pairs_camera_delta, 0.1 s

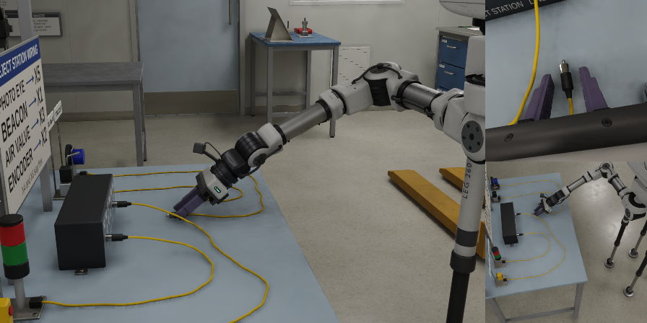R -147 116 1389, -76 64 7, -17 -29 94, 34. Base. Camera 549, 0 -95 -30

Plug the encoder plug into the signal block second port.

position x=-1 y=+1 z=+0 rotation rx=+0.1 ry=+0.1 rz=+0.1 | base forward=+0 left=+0 turn_left=+0.0
